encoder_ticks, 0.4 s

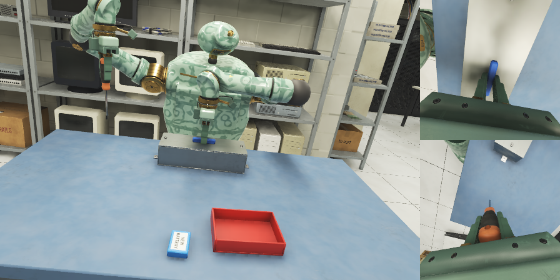R joints 161 61 -113 102 -115 144 -142, 430 -343 275, 1 0 -100, 80 60 1, 31. L joints 116 13 -89 106 139 -111 39, 427 -3 89, -1 0 -100, 100 0 -1, 14. Torso joints 206. Base. Camera 1380 -23 463, -93 4 -36, 0 99 12
3885,2738,763,3209,739,3685,434,31,3373,2201,1040,3253,3625,790,2490,14,206,0,0,2048

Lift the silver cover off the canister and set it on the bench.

3885,2738,763,3209,739,3686,434,0,3383,2201,1042,3251,3635,786,2490,0,206,0,0,2048
